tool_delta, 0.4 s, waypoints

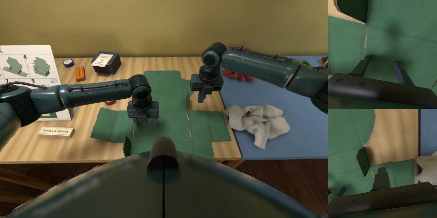R 157 456 408, -1 100 0, 100 1 1, 0. L -75 513 325, 0 100 0, 100 0 -1, 67. Base. Head 0 52. Camera 528, 0 79 62, 100 0 0

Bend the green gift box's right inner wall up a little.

R411568509505500500500 L498499514502499500501 B499500500 E500499
